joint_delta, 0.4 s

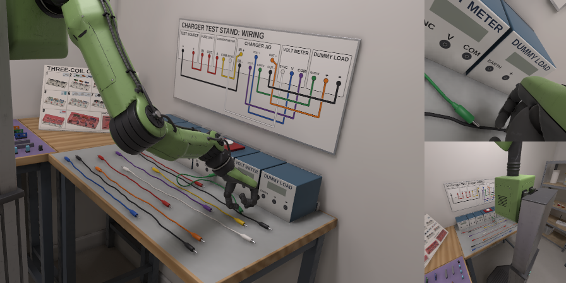R joints -17 42 92 -57 59, 361 -506 28, -9 -17 -98, 73 -68 6, 6, tips 17 32 106, 18 62 108, 7 43 74, -10 40 66. Torso joints 873. Base. Camera -529 -884 536, 83 47 -31, 52 -85 11

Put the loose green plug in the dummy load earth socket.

R544470481554357500t500500501i500500500m500500500r500500499 B500500500
